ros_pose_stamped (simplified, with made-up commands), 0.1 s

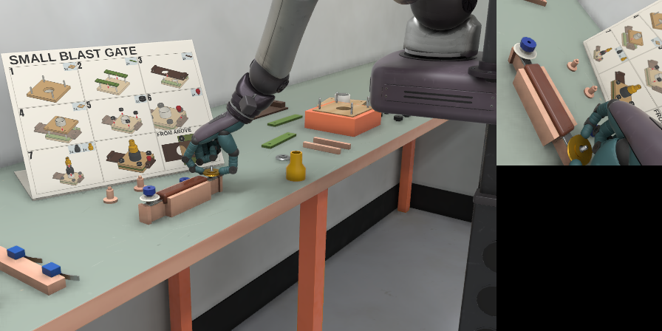R 448 185 35, 0 0 -100, 94 33 0, 17, tips 17 25 106, 17 68 107, 6 45 63, -10 43 56, -22 42 50. Base. Camera -133 1173 448, 43 -84 -32, -89 -45 0
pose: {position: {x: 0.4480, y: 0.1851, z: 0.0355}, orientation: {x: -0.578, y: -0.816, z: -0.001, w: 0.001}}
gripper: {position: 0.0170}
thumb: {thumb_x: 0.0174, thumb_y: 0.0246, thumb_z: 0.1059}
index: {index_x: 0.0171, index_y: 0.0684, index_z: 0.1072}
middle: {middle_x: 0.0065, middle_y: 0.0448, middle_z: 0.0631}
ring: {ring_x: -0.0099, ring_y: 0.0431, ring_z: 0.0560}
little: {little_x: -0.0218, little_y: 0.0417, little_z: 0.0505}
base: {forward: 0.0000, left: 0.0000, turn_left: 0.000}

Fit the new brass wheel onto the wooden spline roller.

pose: {position: {x: 0.4482, y: 0.1852, z: 0.0343}, orientation: {x: -0.578, y: -0.816, z: -0.001, w: 0.001}}
gripper: {position: 0.0162}
thumb: {thumb_x: 0.0174, thumb_y: 0.0236, thumb_z: 0.1059}
index: {index_x: 0.0171, index_y: 0.0694, index_z: 0.1072}
middle: {middle_x: 0.0065, middle_y: 0.0448, middle_z: 0.0630}
ring: {ring_x: -0.0100, ring_y: 0.0434, ring_z: 0.0560}
little: {little_x: -0.0215, little_y: 0.0418, little_z: 0.0504}
base: {forward: -0.0001, left: 0.0001, turn_left: 0.000}
